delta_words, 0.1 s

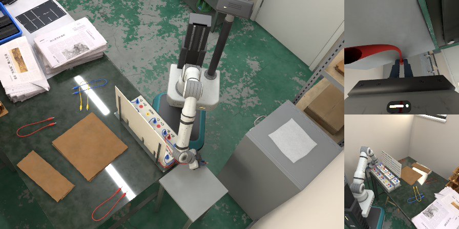R 381 1872 734, 71 70 8, -12 0 99, 11. Base. Camera 1888, 9 87 49, 99 -10 0

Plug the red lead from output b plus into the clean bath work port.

R up 12 tipaway 0 close 11 B500500500
